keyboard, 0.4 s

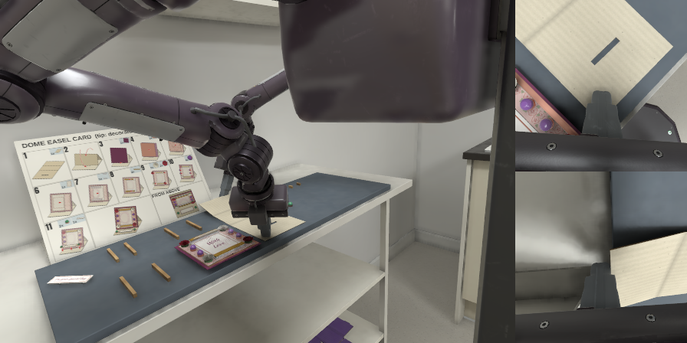R -126 282 883, -32 91 -26, 65 1 -76, 0. L -7 289 627, 7 88 48, 99 0 -16, 0. Base. Camera 1221, -2 24 97, 100 8 0

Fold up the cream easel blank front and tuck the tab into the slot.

R> d13 r29 s16 i4 l5
